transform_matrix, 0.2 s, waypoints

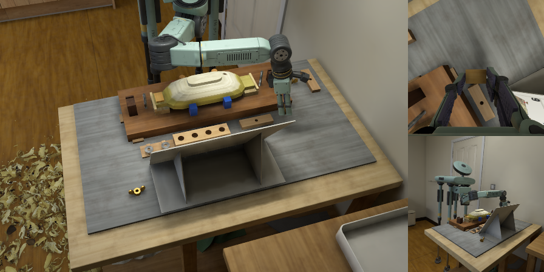R 675 227 107, 13 21 -97, 88 -48 1, 43. Base. Camera 1520 -328 1120, -60 18 -78, 28 96 1
matrix: 0.460 0.879 0.125 0.675 0.853 -0.477 0.213 0.227 0.247 0.009 -0.969 0.107; gripper: 0.043
base: 0.000 0.000 0.000

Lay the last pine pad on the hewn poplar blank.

matrix: 0.324 0.943 0.079 0.624 0.915 -0.334 0.228 0.200 0.241 -0.002 -0.971 0.119; gripper: 0.037
